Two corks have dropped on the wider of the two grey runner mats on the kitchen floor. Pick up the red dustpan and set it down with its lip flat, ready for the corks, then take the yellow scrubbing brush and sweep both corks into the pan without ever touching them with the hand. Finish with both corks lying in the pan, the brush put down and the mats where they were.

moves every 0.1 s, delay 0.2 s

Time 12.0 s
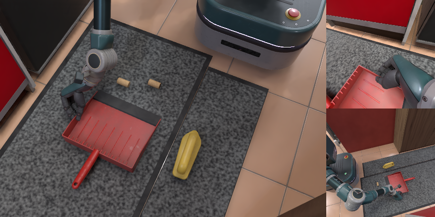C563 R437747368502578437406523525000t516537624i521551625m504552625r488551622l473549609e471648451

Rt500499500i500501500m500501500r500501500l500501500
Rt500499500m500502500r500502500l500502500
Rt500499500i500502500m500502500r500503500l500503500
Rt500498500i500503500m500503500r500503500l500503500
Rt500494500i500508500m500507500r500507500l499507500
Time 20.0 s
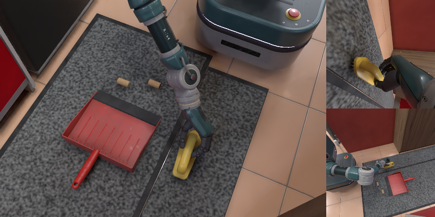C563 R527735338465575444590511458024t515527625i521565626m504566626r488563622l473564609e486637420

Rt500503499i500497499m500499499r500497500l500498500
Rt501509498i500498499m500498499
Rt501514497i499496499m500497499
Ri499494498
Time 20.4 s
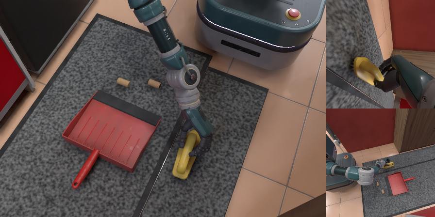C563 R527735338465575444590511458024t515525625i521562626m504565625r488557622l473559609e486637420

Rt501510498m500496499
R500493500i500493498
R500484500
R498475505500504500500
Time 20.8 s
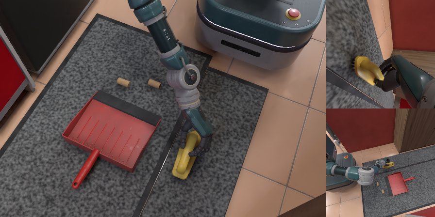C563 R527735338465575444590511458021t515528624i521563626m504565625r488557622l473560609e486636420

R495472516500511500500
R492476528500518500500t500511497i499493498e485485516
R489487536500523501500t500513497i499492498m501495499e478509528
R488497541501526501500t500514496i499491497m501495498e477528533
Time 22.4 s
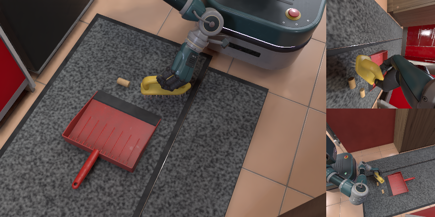C563 R509724392435575511497511401020t516529624i521563625m504565625r488557622l473560609e474647443

R484505541500522501500e495508520
R485505536500519501500
R488504531500515501500
R492503521500510500500
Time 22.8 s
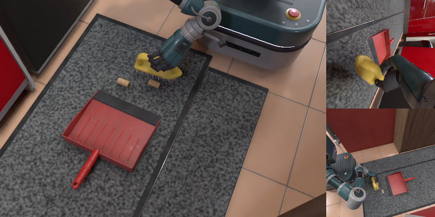C563 R503725410442575532463511408020t515528624i521562625m504565625r488557622l473560609e472651451

R496501510500505500500
hold
hold
hold
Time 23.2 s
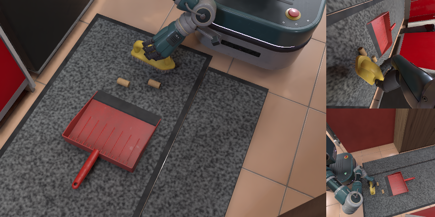C563 R499726420448575541449511415020t515528624i521562625m504565625r488557622l473560609e471652457

hold
R500508501502496502500
R499516501503492503500
R496519494503491503500
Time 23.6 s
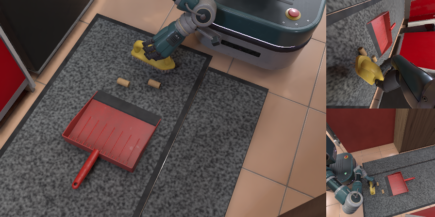C563 R499727420447574541449511414020t515528624i521562625m504565625r488557622l473560609e471652457

R492515484502492502500e503501492
R489509475e502496489
R487502470500498501500i500492498m500494498e502494488
R486499467e502494488
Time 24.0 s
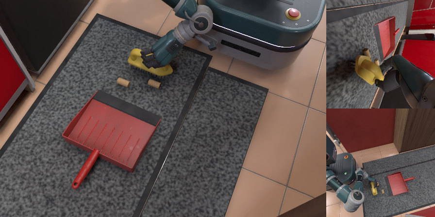C563 R496734415440571537459513410020t515528624i521562625m504565625r488557622l473560609e472654453

R485499467
R485499466
R485499467
R486498467
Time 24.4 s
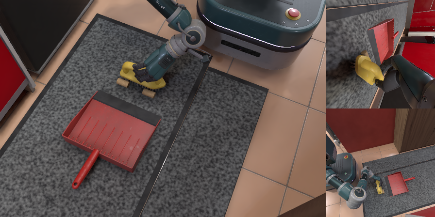C563 R490734401439570537460513409020t515528624i521562626m504565625r488557622l473560609e473652448

R486497466e504495486
R485496467e505494485
R485497467e505495486
R486498467
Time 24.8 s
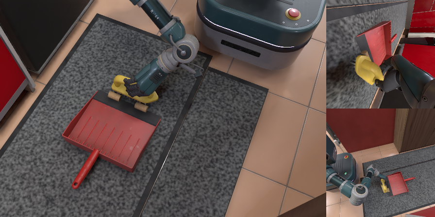C563 R483734387439570537460513409020t515528624i521562626m504565625r488557622l473560609e475650443

R486499466
R485498467
R486497469
R490492475
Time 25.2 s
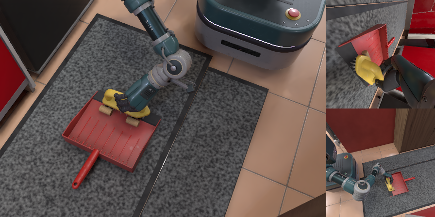C563 R477733374439570537460513409020t515528624i521562626m504565625r488557622l473560609e477650437

R494485485e501491494
R503473500499499500500e493485505
R512465512500496500500e488482513
R521471508500490500500e491483509
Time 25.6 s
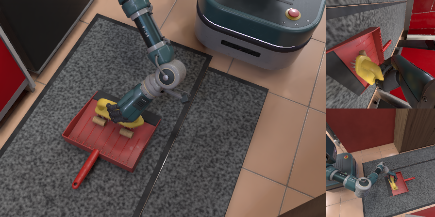C563 R474728368439570537460513409020t515529624i521562626m504565625r488557622l473560609e478647434

R527484497500484500500
R530495489500480500500
R529499486500480500500
R528500485500480500500t500513497m500493497
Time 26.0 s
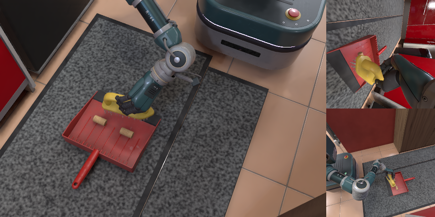C563 R483720368434571526475513404020t515529624i521562626m504565625r488557622l473560609e475642437

R528500485500480500500
R527500485500480500500
R527500485500480500500e503497494
R527500485500479499500e503496494
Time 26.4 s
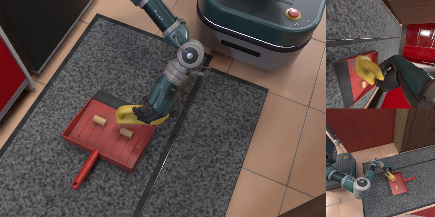C563 R495720360429570504507513401020t515528624i521562626m504564625r488557622l473560609e477642434

R527499484500479499500e503496494
R527500485500480500500e503497494
R527500485500480500500e504497493
R526500485500480500500e504497493
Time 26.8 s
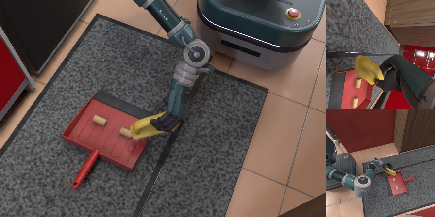C563 R506720352431571484535513407020t515528624i521562626m504564625r488557622l473560609e478641432

R525500484500480500500e504496493
R526500484500480499500e505497492
R526502485500480499500e506497491
R524511486500481500500
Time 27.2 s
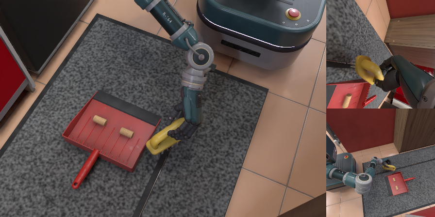C563 R516721346437571467557513419020t515528624i521562626m504564625r488557622l473560609e479639429

R522520487500483500500
R516527491500488499500
R510529495499493499500
R505523498499497500500
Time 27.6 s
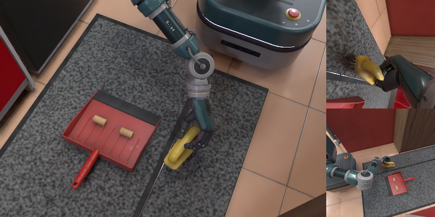C563 R526728339449571452577513437020t515528624i521562626m504564625r488557622l473560609e484643424

R503515499
R501506500
hold
hold
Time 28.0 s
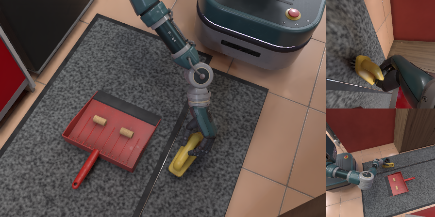C563 R528735338450571450578513439020t515528624i521562626m504564625r488557622l473560609e485648424

hold
Rt501510498i500495499m501495498
Rt500503499i500498499m500498499
R500500500t500499500i500501500m500501500
Rt500499500i500501500m500501500r500502500l500502500
Rt500498500i500502500m500502500r500503500l500503500
Rt500498500i500502500m500502500r500504500l500504500
Rt500495500i500507500m500506500r500507500l500507500
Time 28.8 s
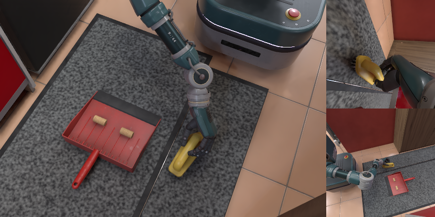C563 R528735338450571450578513439023t514527624i522564626m504566625r488558622l473560609e486649424

Rt500492500i500511500m500511500r500512500l499514500
Rt501493500m500508500l500514500
Rm500503500r500510500
hold
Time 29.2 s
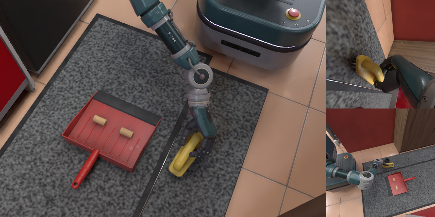C563 R528735338450571450578513439038t514521624i522572626m503575625r488568622l472572609e486649424

Ri499500500
R500498500
R500490500
R500480500t500501500e496481498
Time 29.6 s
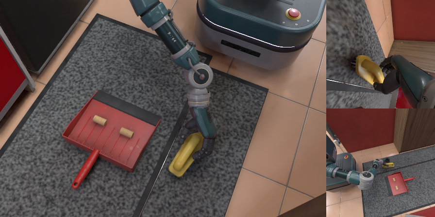C563 R528735338450571450578513439043t515518624i521575626m503575625r488575622l473578609e485649424

R502469502
R505462505
R508459508
R511459510501500500500
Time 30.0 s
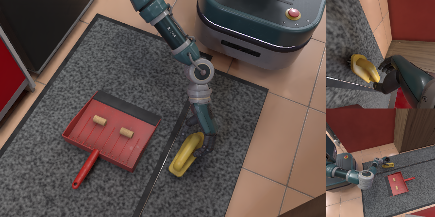C563 R528728339450571450578513439042t515518624i521575626m503575625r488575622l473578609e484643424

R511464511
R509470509e498477501
R506483506
hold
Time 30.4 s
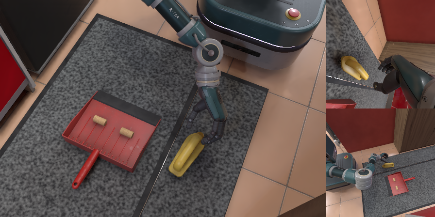C563 R532711343450571450579513439042t515519624i521575626m503575625r488575622l473578609e481629425

hold
hold
hold
hold
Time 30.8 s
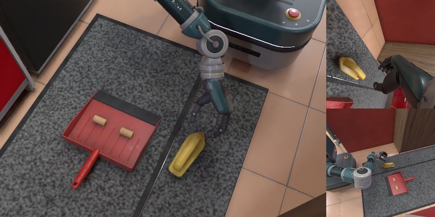C563 R533708344450571451578513439042t515519624i521575626m503575625r488575622l473578609e481628425

hold
hold
hold
hold
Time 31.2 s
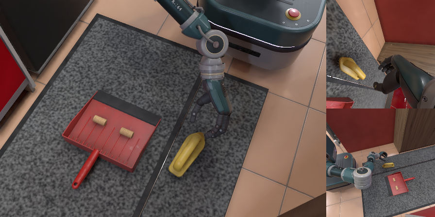C563 R533708344450571451578513439042t515519624i521575626m503575625r488575622l473578609e481628425

hold
hold
hold
hold
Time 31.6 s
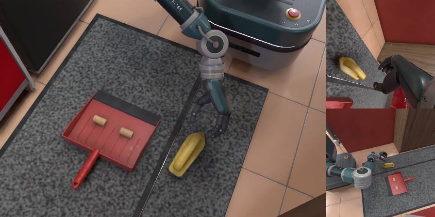C563 R533708344450571451578513439042t515519624i521575626m503575625r488575622l473578609e481628425

done
